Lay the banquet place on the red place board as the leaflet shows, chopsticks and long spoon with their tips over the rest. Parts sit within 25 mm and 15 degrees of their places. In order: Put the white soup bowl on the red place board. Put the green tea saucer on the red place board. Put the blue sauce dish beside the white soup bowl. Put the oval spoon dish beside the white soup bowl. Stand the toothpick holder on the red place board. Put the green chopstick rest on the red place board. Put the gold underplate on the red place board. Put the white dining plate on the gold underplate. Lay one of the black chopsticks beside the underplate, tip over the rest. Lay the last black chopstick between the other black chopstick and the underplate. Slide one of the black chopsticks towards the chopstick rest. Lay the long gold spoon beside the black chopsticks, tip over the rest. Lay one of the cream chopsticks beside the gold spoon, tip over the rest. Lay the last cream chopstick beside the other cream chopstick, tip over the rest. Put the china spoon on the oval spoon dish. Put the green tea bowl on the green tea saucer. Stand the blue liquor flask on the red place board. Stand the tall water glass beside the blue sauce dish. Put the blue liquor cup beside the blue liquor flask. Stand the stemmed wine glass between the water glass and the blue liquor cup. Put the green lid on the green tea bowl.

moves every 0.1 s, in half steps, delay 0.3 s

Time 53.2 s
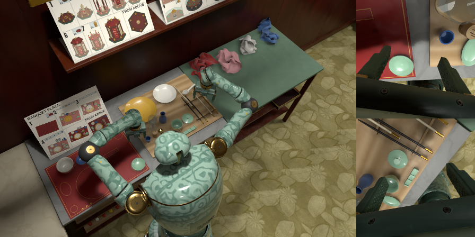C557 R548853509500600500598500478099e608830483 L458876456499600499594501533081e413809404

L594530528502482498500
L584546525502484498500
L570556521502488498500
L546552513502494498500
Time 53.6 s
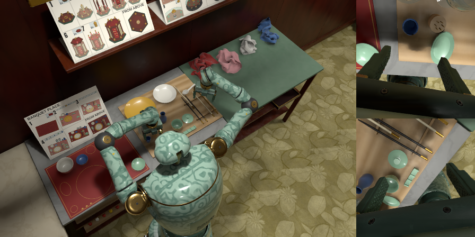C557 R548853509500600500598500478099e608830483 L477879461499600499590501545081e426808413

L520542506502498500500
L506524502
hold
hold
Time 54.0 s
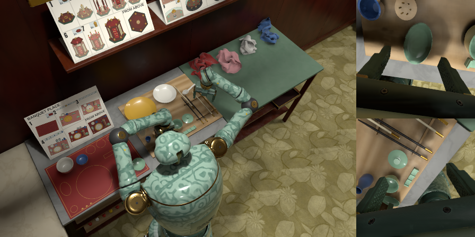C557 R548853509500600500598500478099e608830483 L492891465499600499585501553081e439815421

hold
L498508498500494498500
L496518496500488498500
L496526498502490500500
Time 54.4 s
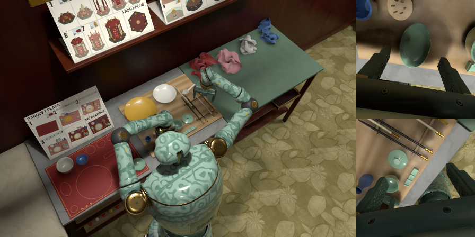C557 R548853509500600500598500478099e608830483 L492893465499600500585501553081e440816422

L498528498502494500500
L498528498500496498500
L500526498
L500520500500498500500
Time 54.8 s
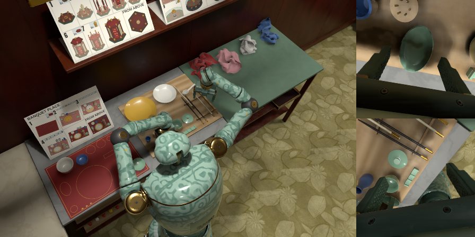C557 R548853509500600500598500478099e608830483 L492898465500600500581500559081e439818422

L500516500
L500510498
hold
hold
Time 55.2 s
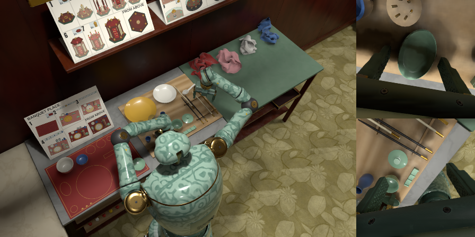C557 R548853509500600500598500478099e608830483 L492903465501600500580499560081e439821423

L500498500500500500465
hold
hold
hold
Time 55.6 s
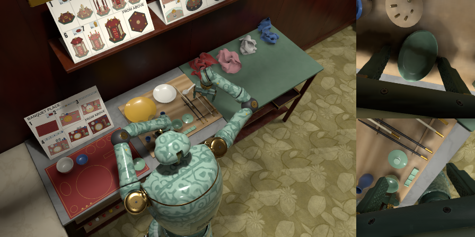C557 R548853509500600500598500478099e608830483 L492904465501600500580499560060e439821423

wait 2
L500472498
L498444498
L492420496
L482412488
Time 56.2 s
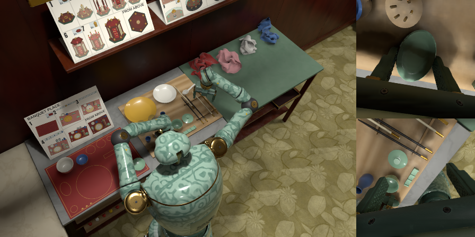C557 R548853509500600500598500478099e608830483 L491902465501600500580499560059e439820423

L456426473
L427448459
L411466449
L405480446
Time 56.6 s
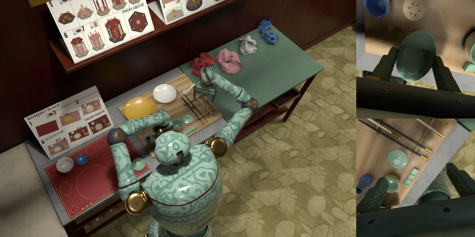C557 R548853509500600500598500478099e608830483 L488886463501600501580499560059e436812419

L403490446
L403494444
L403498444
L401502444498502502500
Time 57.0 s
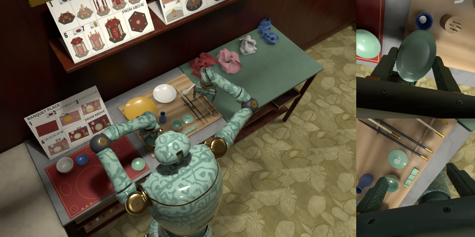C557 R548853509500600500598500478099e608830483 L469880453501600501580499560059e420805407

L403504444
L403506444
L403508446
L403510444
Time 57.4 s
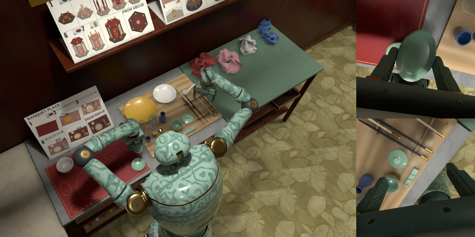C557 R548853509500600500598500478099e608830482 L448880441501600501581499559059e403806391

L403512444
L403514444
L403514444
L403516444
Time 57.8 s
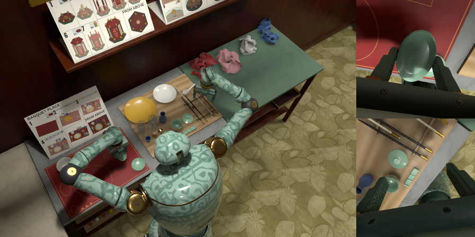C557 R548853509500600500598500478099e608830482 L427881430501600501581499559059e392811371

L405518446
L403518446
L403520444
L403522444
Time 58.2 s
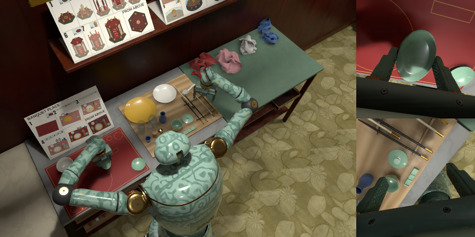C557 R548853509500600500598500478099e608830482 L407884419501600501581499559059e386818352

L405522446
L405522446498502502500
L405526446
L405528446
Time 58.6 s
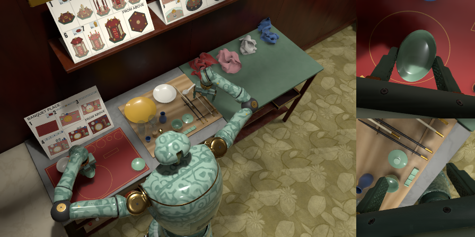C557 R548853509500600500598500478099e608830482 L383889406501600501581499559059e386828334

L409530445
L415532449
L435528461
L456522473
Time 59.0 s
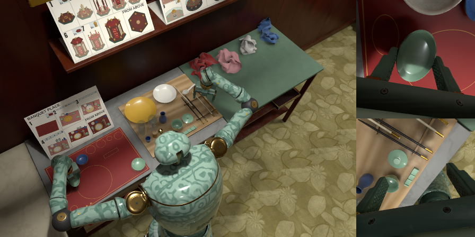C557 R548853509500600500598500478099e608830482 L365894396501600500581499558059e387832328

L476512484
hold
hold
hold
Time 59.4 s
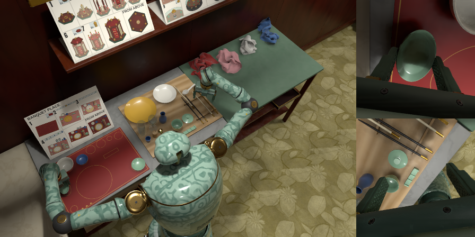C557 R548853509500600500598500478099e608830483 L353900389500600500581499558059e387835326

L504508498
L506518498
L506520500e500498500
L504518500
L502514500
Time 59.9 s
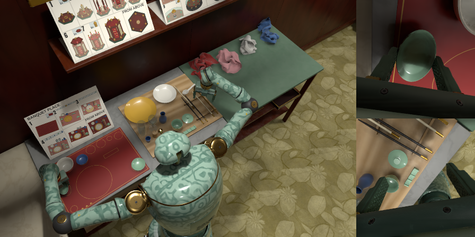C557 R548853509500600500598500478099e608830483 L353900389500600500581500558059e387836326

L502512498500498500500
L502506500
L500502500500500502518
hold
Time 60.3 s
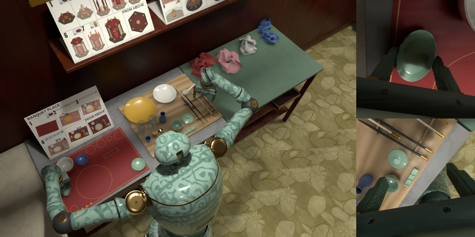C557 R548853509500600500598500478099e608830483 L353905389500600500581500558059e387836326

hold
hold
hold
hold
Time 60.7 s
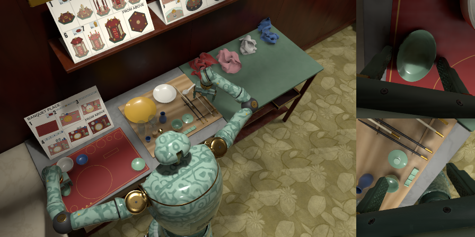C557 R548853509500600500598500478099e608830483 L353906389499600500581501559077e387836326

L502472500
L506446504
L528432520502500500500
L551430537504500502468
L567438549504500502500
L575450555504502502500
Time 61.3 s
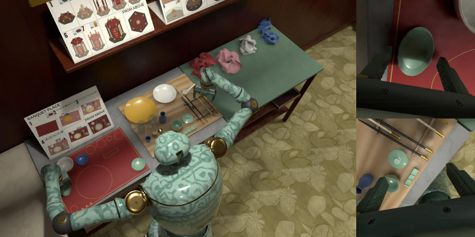C557 R548853509500600500598500478099e608830483 L354900390499600500581501559077e387835325

Re500500498 L581458559504502504500e496470526
L585464561506502504500e497468532
L585468561506502502500e495468540
L585470561506502502500e497464548
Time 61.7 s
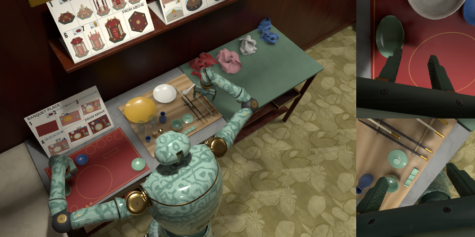C557 R548853509500600500598500478099e608830483 L369886401497600504581501558045e387829329

L587472561506500502500e497464554
L587474563506500502500e499464558
L589476563506502502500
L589478563506502502500
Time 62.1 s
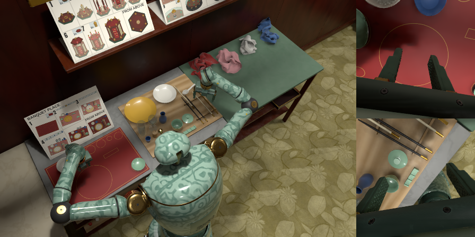C557 R548853509500600500598500478099e608830483 L386880412494600507582501557045e386824336

L587480565508502504500
L587480563508502504500
L589482563508502502500
L589484565508502502500
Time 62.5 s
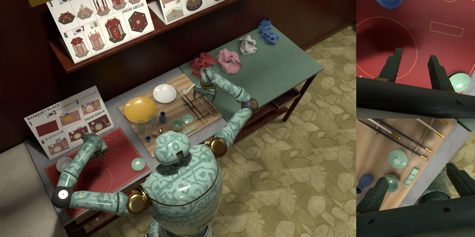C557 R548853509500600500598500478099e608830483 L404875425491599511582501557045e387815350

L587486565508502502500
L587486565508502504500
L589486565508502504500
L591488563506502502500
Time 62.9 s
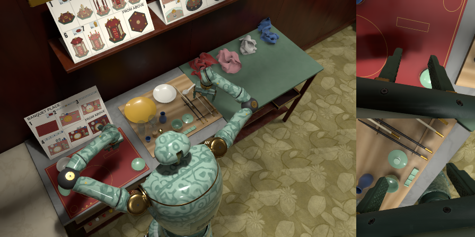C557 R548853509500600500598500478099e608830483 L423871439488598516583501556045e393807369

L591490565506502502500
L589494565508502502500
L589496565508502502500
L591500565508502504500
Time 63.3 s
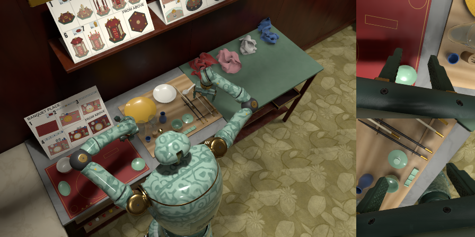C557 R548853509500600500598500478099e608830483 L442868452486597520583501555045e404801387

L589508565508502504500
L585516561508502502500
L563536545506502502500
L538552525
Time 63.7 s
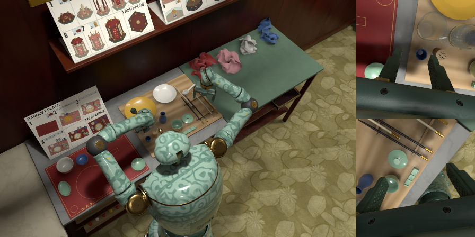C557 R548853509500600500598500478099e608830483 L461868466483596524584501554045e421798403

L516554512
L506546504
L502526500
hold
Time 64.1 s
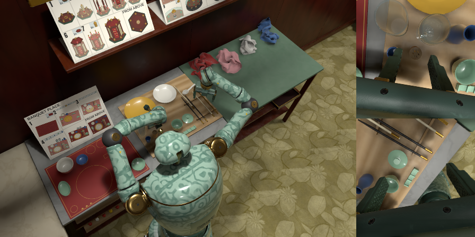C557 R548853509500600500598500478099e608830483 L475876475481594527584501554045e434804415

L500500498502500500500
hold
hold
L500514500
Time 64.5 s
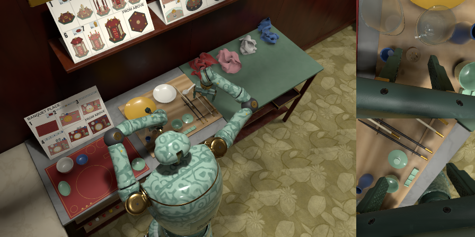C557 R548853509500600500598500478099e608830483 L476881476482594528584500554045e434806416

L498530498
L498534498
L500530498
L502530498
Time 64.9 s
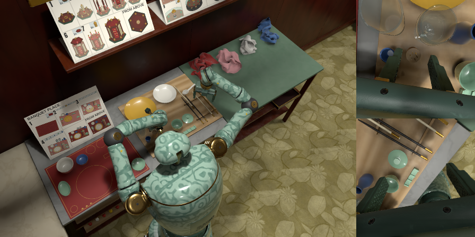C557 R548853509500600500598500478099e608830483 L476882476482594529584500554045e434807416

L500530498
L500532498
L502530498
L502526500
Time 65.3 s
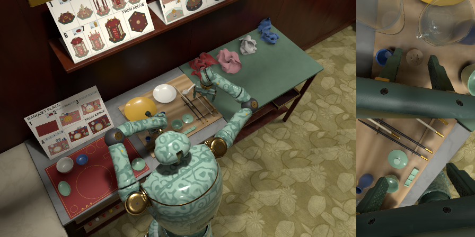C557 R548853509500600500598500478099e608830483 L475890476482594529584500554045e434810418

L500522498
L500512498
hold
hold
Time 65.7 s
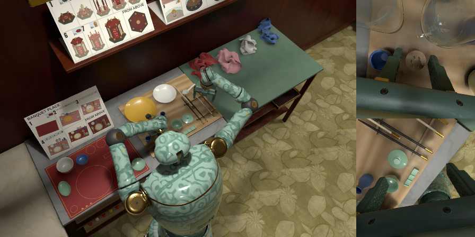C557 R548853509500600500598500478099e608830483 L476897476481594529584500554045e434814419

L500500500500500498474
hold
hold
hold
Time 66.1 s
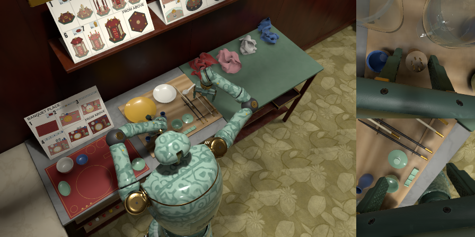C557 R548853509500600500598500478099e608830483 L476898475482594529584500554045e434815420

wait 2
L500472498
L500442498
L500416500
L498402498
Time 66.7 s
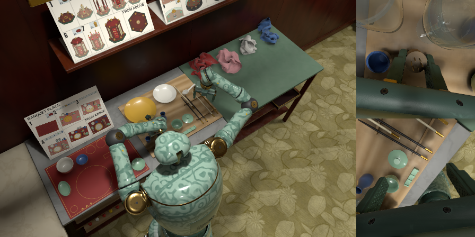C557 R548853509500600500598500478099e608830483 L475898475482594529584499554031e434814419

L482400488500500502500
L464408477
L441426463
L423448453
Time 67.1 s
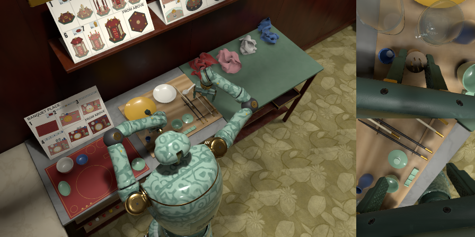C557 R548853509500600500598500478099e608830483 L475882475483594529584499554031e433806415

L413468443
L411482439
L411492435
L411500431
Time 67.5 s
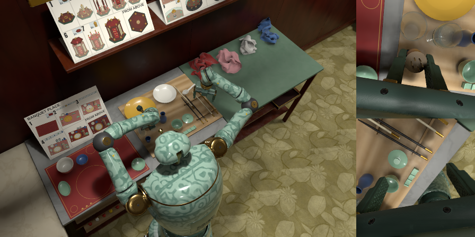C557 R548853509500600500598500478099e608830483 L461865467482594530585499553031e419796399

L413506429
L417510427
L419512427
L421516425
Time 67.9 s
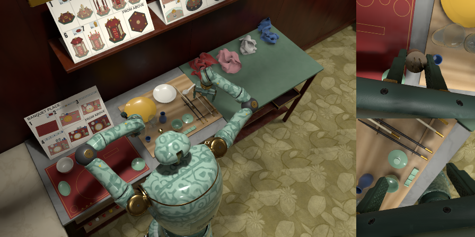C557 R548853509500600500598500478099e608830483 L442863453482594530585499553031e403798381

L421520421
L425520421
L427522419
L429524419
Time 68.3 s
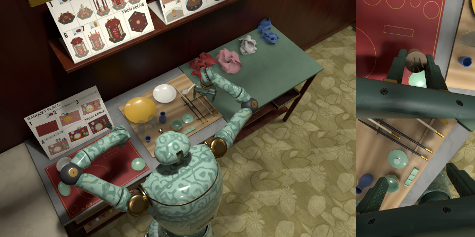C557 R548853509500600500598500478099e608830483 L427866440482594530585499553031e394803366

L431526417
L433526415
L437526413
L439528413
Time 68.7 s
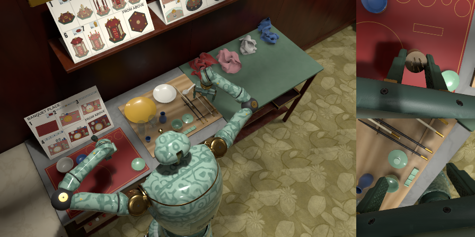C557 R548853509500600500598500478099e608830483 L410870423482594530585499553031e388815342

L439530411
L441532411
L443532411
L445534409e561574431
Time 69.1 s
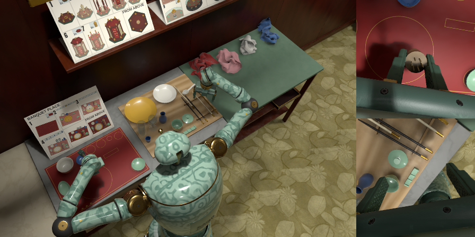C557 R548853509500600500598500478099e608830483 L396876405482594530585499553031e390831318

L447536409e565572439
L451536409e567566447
L453536411e563558459
L457538417e558550469
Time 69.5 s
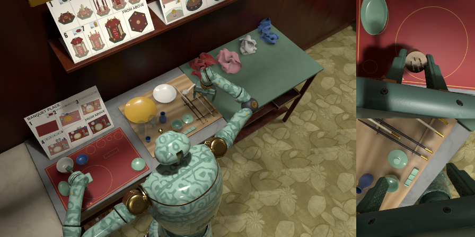C557 R548853509500600500598500478099e608830483 L383883386482594530585499553031e402848300

L467532435e544536479
L479524452e530522488
L490514476
hold
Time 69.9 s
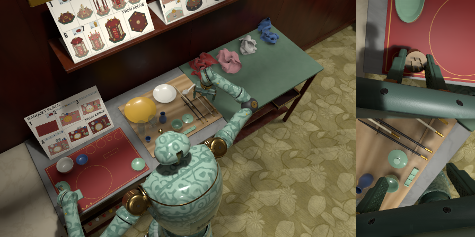C557 R548853509500600500598500478099e608830483 L373890368482594530585499553031e416861290

L500500498
hold
hold
hold
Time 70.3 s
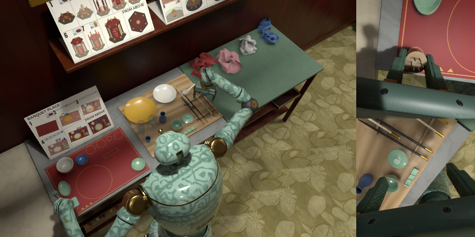C557 R548853509500600500598500478099e608830483 L370894361482594529585500553031e420864289

L504510500
L506518498
L506520498
L504518498
L504516498e506510502
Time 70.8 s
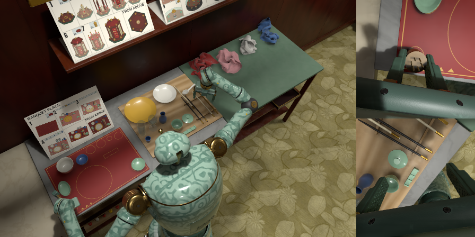C557 R548853509500600500598500478099e608830483 L371896361482594529584500554031e421865288

L502512500e504510502
Le502508502
L500502500500500500519
hold
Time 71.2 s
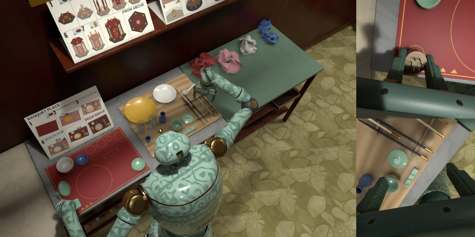C557 R548853509500600500598500478099e608830483 L371900361482594529584500553031e422867288

hold
hold
hold
hold
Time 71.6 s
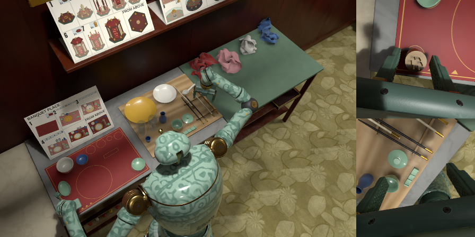C557 R548853509500600500598500478099e608830483 L371900361482594529584500553050e422868288

L500474500
L502446500
L506426506498502500500e474464502
L512418514498504500500e468464509
L524428528498508498500
L539450541496512496495
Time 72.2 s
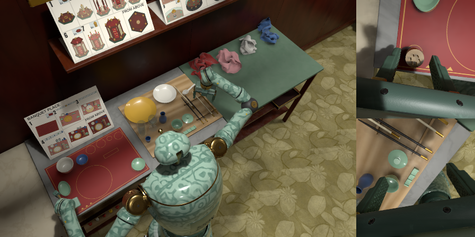C557 R548853509500600500598500478099e608830483 L372892361482594529585500553050e421864288

L553482555494516496500
L561508567494520496500e458472529
L563524567494520496500e458474531
L561530563496518498500e461470535
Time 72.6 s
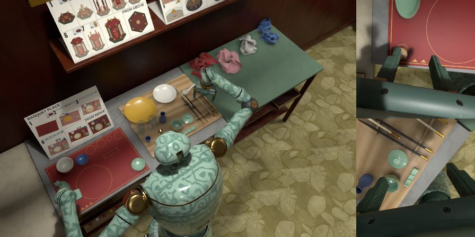C557 R548853509500600500598500478099e608830483 L378879368485595528588500547045e413855290

L549524549496516498500e466476531
L533514533498510498500
L516506516500506498500
hold
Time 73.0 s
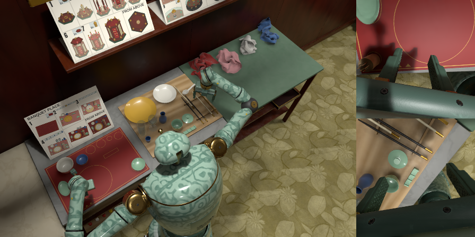C557 R548853509500600500598500478099e608830483 L391885382490596525594501535045e404848297

L502500500
hold
B500500499
B500499493
B501496480
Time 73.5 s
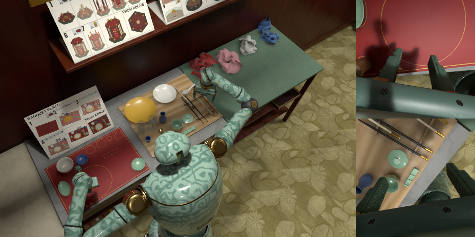C557 R548853509500600500598500478099e608830483 L394886385492597524595500531045e401846301

B501494466
B501492453
B501489442
B501488434
